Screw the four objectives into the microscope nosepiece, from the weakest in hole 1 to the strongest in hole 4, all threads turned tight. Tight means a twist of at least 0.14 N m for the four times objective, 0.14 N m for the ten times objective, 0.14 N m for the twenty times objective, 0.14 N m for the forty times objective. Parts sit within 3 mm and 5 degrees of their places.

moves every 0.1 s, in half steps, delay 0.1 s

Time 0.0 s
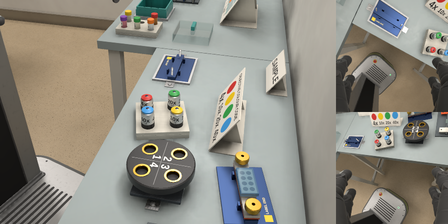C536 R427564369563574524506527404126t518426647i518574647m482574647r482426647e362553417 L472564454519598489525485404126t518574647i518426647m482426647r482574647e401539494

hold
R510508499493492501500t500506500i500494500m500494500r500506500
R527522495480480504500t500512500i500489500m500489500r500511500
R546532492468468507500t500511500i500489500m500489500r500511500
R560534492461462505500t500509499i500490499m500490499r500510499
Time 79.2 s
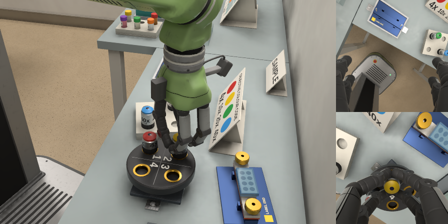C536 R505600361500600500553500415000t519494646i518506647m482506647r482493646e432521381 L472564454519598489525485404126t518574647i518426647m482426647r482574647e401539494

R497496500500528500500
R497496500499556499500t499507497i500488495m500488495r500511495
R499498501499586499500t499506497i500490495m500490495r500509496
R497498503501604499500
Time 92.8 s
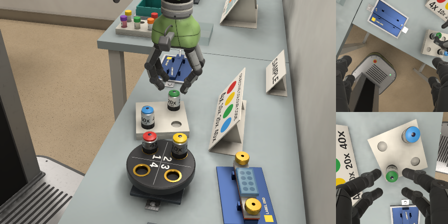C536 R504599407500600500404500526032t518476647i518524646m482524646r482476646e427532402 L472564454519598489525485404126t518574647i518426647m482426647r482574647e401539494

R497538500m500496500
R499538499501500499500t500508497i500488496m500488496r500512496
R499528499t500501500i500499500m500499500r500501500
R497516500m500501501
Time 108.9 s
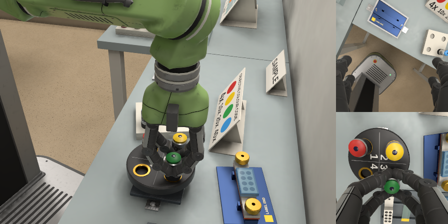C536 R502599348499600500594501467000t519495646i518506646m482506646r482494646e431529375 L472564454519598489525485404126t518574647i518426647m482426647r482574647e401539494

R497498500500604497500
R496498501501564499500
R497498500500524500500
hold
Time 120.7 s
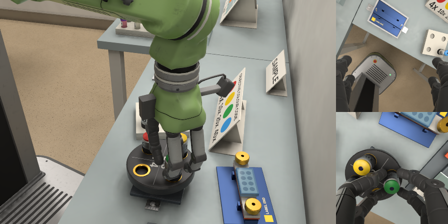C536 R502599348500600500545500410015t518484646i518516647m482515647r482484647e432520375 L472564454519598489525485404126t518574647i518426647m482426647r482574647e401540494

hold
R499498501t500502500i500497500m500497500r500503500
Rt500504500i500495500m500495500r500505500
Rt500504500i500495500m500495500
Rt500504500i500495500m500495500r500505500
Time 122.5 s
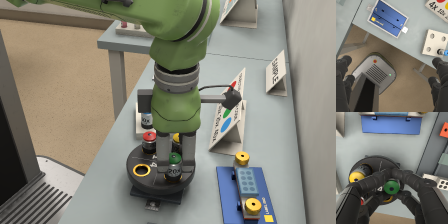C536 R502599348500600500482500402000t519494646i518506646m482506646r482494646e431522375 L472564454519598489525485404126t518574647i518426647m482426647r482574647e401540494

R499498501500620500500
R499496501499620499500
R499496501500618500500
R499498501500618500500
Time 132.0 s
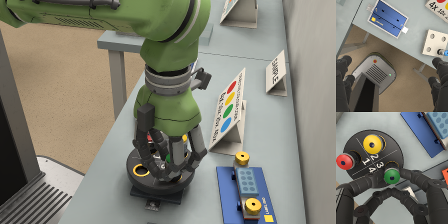C536 R500599345500600500576500435021t517482645i518519646m482504647r482493646e428531375 L472564454519598489525485404126t518574647i518426647m482426647r482574647e401540494

Rt500499500i500501500r500499500
Rt500499499i500501499m500501499r500499499
Rt500498499i500501499m500502499r500498499
Rt500491501i500507500m500511500r500489500
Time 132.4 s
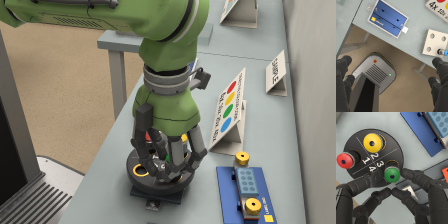C536 R499598345500600500575500434026t517479645i518522646m482506646r482491646e428531374 L472564454519598489525485404126t518574647i518426647m482426647r482574647e401540494

Rt501491501m500516500r500485500
Rt501495501i500504500m500516500
Rt501500500i500500501m500510500r500493500
R499496501t501503500i500498500
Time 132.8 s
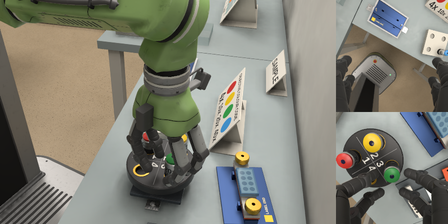C536 R499599345500600500575500434039t518472646i518527646m482523646r482477646e428531374 L472564454519598489525485404126t518574647i518426647m482426647r482574647e401540494

R497494500t500504500i500497500
R497482503500498500500i500498500
R497462508500494500500
R493456519500470500500
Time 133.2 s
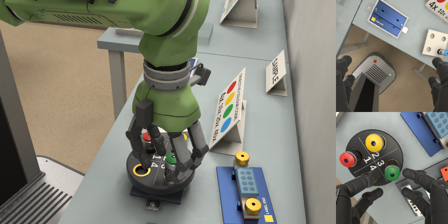C536 R499594346500600500577500436033t518476646i518525646m482524646r482476646e427531375 L472564454519598490525485404126t518574647i518426647m482426647r482574647e401540494

R491464532500428500500
R489478545501400501500
R488486550501392501500
R488494550499390501500
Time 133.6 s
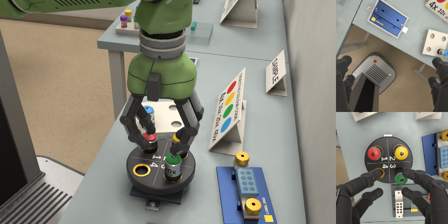C536 R497589354500600500600500496033t518476646i518525646m482524646r482476646e424534379 L472564454519598489525485404126t518574647i518426647m482426647r482574647e401540494

R490500552499390501500
R488502553500392500500
R488504550500392500500
R488506550500390500500
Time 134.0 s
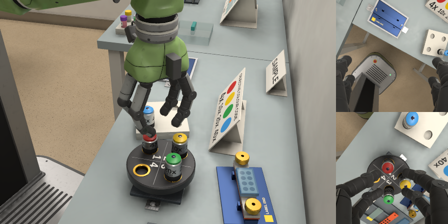C536 R495589365501600500571500570033t518476646i518525646m482524646r482476646e421536385 L472564454519598489525485404126t518574647i518426647m482426647r482574647e401540494

R487506549501392501500
R488508550501392501500
R488510550500390500500
R488510550500390500500
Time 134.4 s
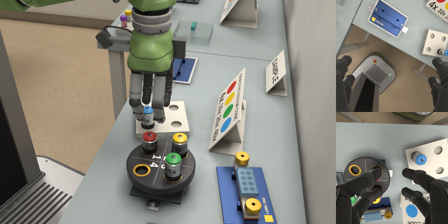C536 R493591376500600500497500600033t518476646i518525646m482524646r482476646e417538390 L472564454519598489525485404126t518574647i518426647m482426647r482574647e401540493

R487510549500392500500
R489514547500392500500
R489518547500390500500
R490518540500400500500
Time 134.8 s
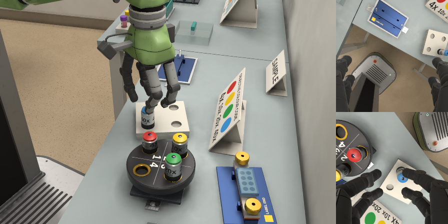C536 R491595387500600500425500566033t518476646i518525646m482524646r482476646e415539394 L472564454519598489525485404126t518574647i518426647m482426647r482574647e401540493

R491522529500416500500
R495518518500442500500
R497508505501474499500
hold
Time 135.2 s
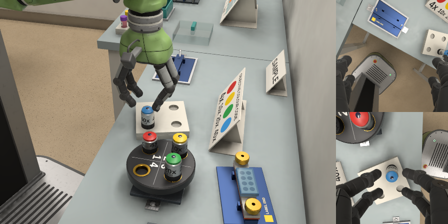C536 R490598391500600500404500527033t518476646i518525646m482524646r482476646e413539396 L472564454519598489525485404126t518574647i518426647m482426647r482574647e401540493

R497498500500500500500
hold
hold
R497514500t500504500i500495500m500495500r500504500
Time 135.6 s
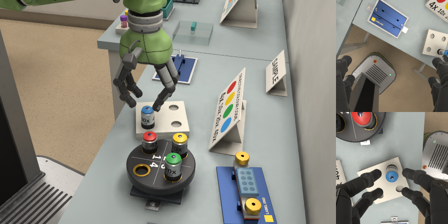C536 R490598391500600500404500527033t518476646i518525646m482524646r482476646e413539396 L472564454519598489525485404126t518574647i518426647m482426647r482574647e401540493

R497530500
R497538500
R499536499t500507498i500489497m500489497r500511497
R499528499t500501500i500499500m500499500r500501500
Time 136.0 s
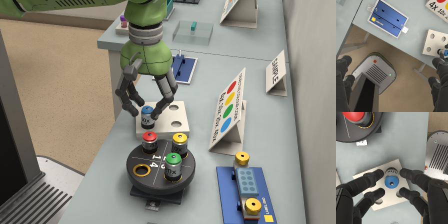C536 R490606391499600500404499527021t518481646i518518646m482518646r482482646e413541396 L472564454519598489525485404126t518574647i518426647m482426647r482574647e401540493

R499516501t500505498i500491497m500491497r500508497
R497506500t500498502i500504502m500505502r500496502
hold
Ri500506502m500506502
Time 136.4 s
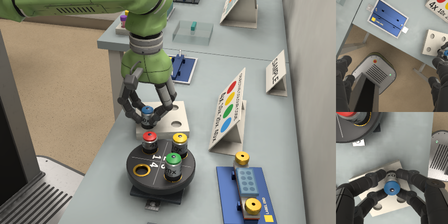C536 R490608391500600500404500527019t518482646i518517646m482517646r482483646e413541396 L472564454519598489525485404126t518574647i518426647m482426647r482574647e401540493

hold
Rt500503500i500496500m500497500r500503500
Rt500506500i500494500m500494500r500505500
Rt500506500r500505500
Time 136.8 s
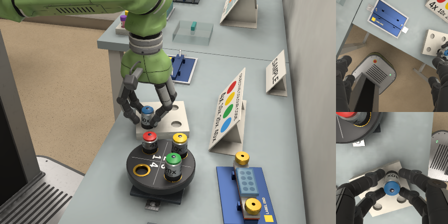C536 R490608391500600500404500527016t518484647i518516647m482517647r482483647e413541396 L472564454519598489525485404126t518574647i518426647m482426647r482574647e401540493

Rt500506500i500494500m500494500r500505500
Rt500506500i500494500m500494500r500505500
Rt500506500i500494500m500494500r500506500
Rt500506500i500494500m500494500r500506500
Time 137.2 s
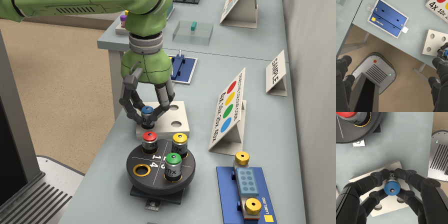C536 R490608391500600500404500527002t518491647i518510647m482510647r482489647e413541396 L472564454519598489525485404126t518574647i518426647m482426647r482574647e401540493

Ri500494499m500494499r500506499
Rt500503498i500496498m500496498r500503498
R499500501t500506496i500491495m500491495r500508496
Rt500510495i500487493m500487493r500512494
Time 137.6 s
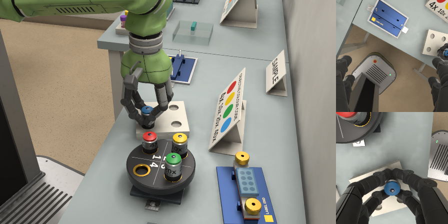C536 R490608391500600500404500527000t518494647i518507647m482507647r482492646e413541396 L472564454519598489525485404126t518574647i518426647m482426647r482574647e401540493

Rt500511495i500485493m500486493r500514494
Ri500486494
R497496500
R497492500
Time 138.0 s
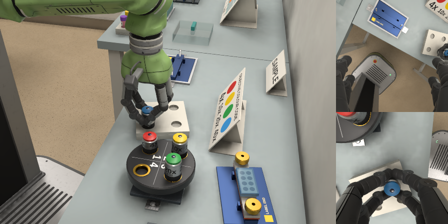C536 R490608391500600500404500527000t519495646i518506646m482506646r482494646e413541396 L472564454519598489525485404126t518574647i518426647m482426647r482574647e401540493

R497478497
R499462493500494500500
R497446479500460500500
R495440461500424500500
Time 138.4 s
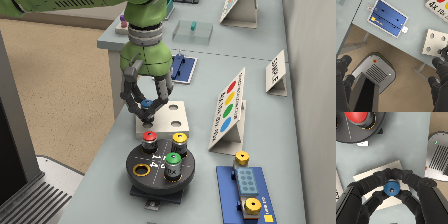C536 R490601389500600500401500515000t519495646i518506646m482506646r482494646e413540395 L472564454519598489525485404126t518574647i518426647m482426647r482574647e401540493

R496446447500406500500
R497454439500400500500
R497462433500398500500
R496466432500400500500
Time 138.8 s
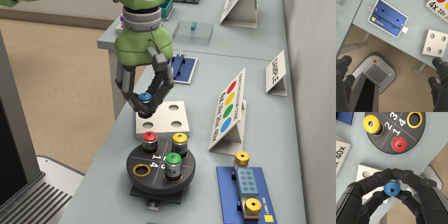C536 R490591376500600501416501445000t519495646i518506646m482506646r482494646e414534390 L472564454519598489525485404126t518574647i518426647m482426647r482574647e401540493

R497472430497400500500
R496478429497398500500
R497490428499398501500
R496504429500400500500
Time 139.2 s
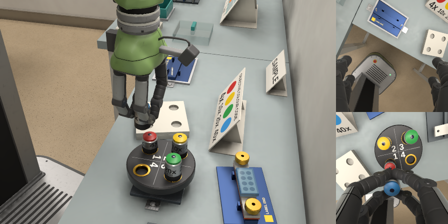C536 R489587361500600500477500403000t519495646i518506646m482506646r482494646e416528384 L472564454519598489525485404126t518574647i518426647m482426647r482574647e401540493

R495528443500400500500
R497548460499406499500
R498546480499440499500
R499532496499474499500
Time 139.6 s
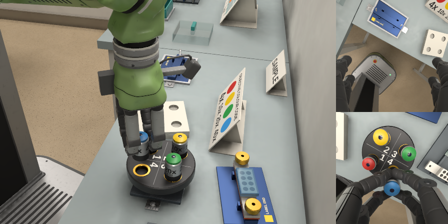C536 R489595351500600500538500408000t519495646i518506646m482506646r482494646e417528379 L472564454519598490525485404126t518574647i518426647m482426647r482574647e401540494

R499514501
R497504503
hold
hold
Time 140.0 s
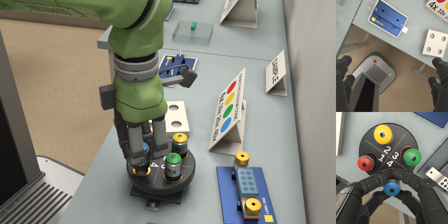C536 R489597351500600500541500409000t519495646i518506646m482506646r482494646e417528379 L472564454519598489525485404126t518574647i518426647m482426647r482574647e401540494

R499500501
R500504503
R500506503
R499506501
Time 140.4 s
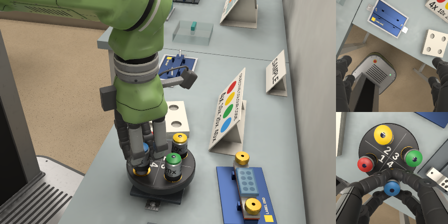C536 R489598351500600500541500409000t519495646i518506646m482506646r482494646e417529379 L472564454519598489525485404126t518574647i518426647m482426647r482574647e401540493

R497506500
R497504500
R499502501
R499502501500504500500
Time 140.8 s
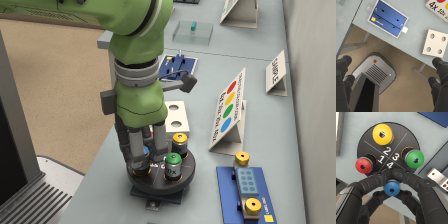C536 R489600351500600500541500409000t519495646i518506646m482506646r482494646e417529379 L472564454519598489525485404126t518574647i518426647m482426647r482574647e401540494

R499500501500522500500
R499500501500548500500
R499500501500576500500
R499500501500598500500
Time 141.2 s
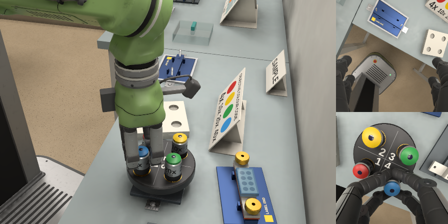C536 R489600351500600500508500400000t519495646i518506646m482506646r482494646e417530379 L472564454519598489525485404126t518574647i518426647m482426647r482574647e401540493

R499500501500610500500
R499500501500612500500
R499500501500612500500
R499500501500612500500
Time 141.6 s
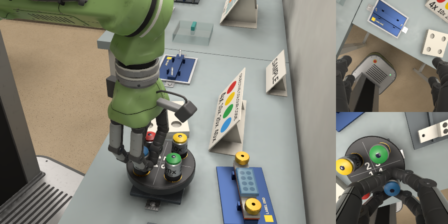C536 R489600351500600500432500427000t519495646i518506646m482506646r482494646e418532379 L472564454519598489525485404126t518574647i518426647m482426647r482574647e401540493

R499500501501610499500
R499500501501610499500
R499500501500612500500
R499500501500612500500
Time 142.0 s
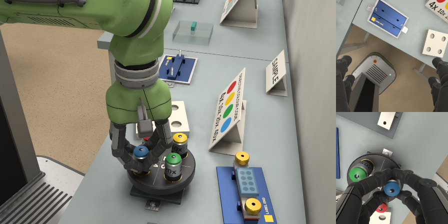C536 R489600351500600500400500502000t519495646i518506646m482506646r482494646e417535379 L472564454519598489525485404126t518574647i518426647m482426647r482574647e401540493

R499500501500610500500
R497500500500610500500
R499500501500612500500
R499500501500612500500
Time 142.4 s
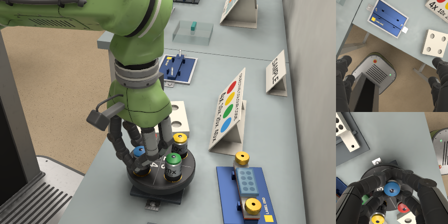C536 R489600351500600500434500575000t519495646i518506646m482506646r482494646e417536380 L472564454519598489525485404126t518574647i518426647m482426647r482574647e401540493

R497500500501612499500
R497500500501612499500
R497500500500612500500
R499500501500612500500
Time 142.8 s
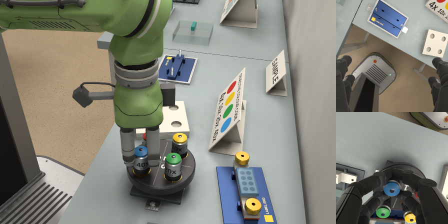C536 R489600351500600500511500599000t519495646i518506646m482506646r482494646e417538379 L472564454519598489525485404126t518574647i518426647m482426647r482574647e401540494

R499500501500612500500
R497500500501612499500
R497500500501610499500
R499500501500610500500
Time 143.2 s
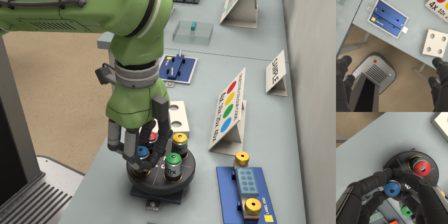C536 R489600351500600500581500558000t519495646i518506646m482506646r482494646e417539379 L472564454519598489525485404126t518574647i518426647m482426647r482574647e401540494

R499498501500610500500
R497496500500612500500
R499494501501612499500
R499492501500612500500
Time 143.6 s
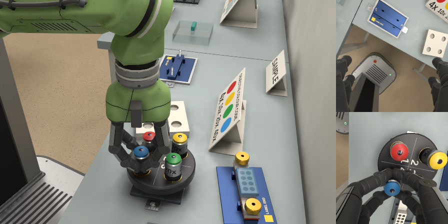C536 R489600351500600500598500478000t519495646i518506646m482506646r482494646e417540379 L472564454519598490525485404126t518574647i518426647m482426647r482574647e401540494

R499492501500612500500
R499490501499604499500m500487494
R499490501499564499500
hold
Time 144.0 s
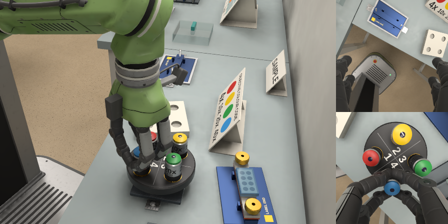C536 R489600351500600500562500421000t519495646i518506647m482506646r482495646e417541380 L472564454519598490525485404126t518574647i518426647m482426647r482574647e401540494

R499492501500504500500
hold
hold
R499494501m500487494
R499492501499494499500t500505497i500492495m500492496r500506496
